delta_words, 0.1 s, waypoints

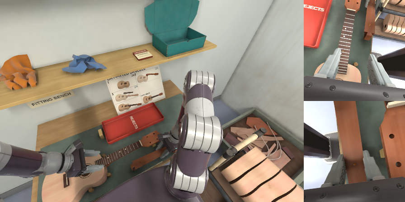R 50 737 280, -48 84 -26, -47 1 88, 38. L -240 599 192, 56 77 30, 47 -1 -88, 58. Base. Camera 803, 0 74 68, 100 0 0

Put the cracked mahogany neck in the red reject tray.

R up 24 tipaway 0 close 10 L near 1 tipaway 0 open 1 B500500500
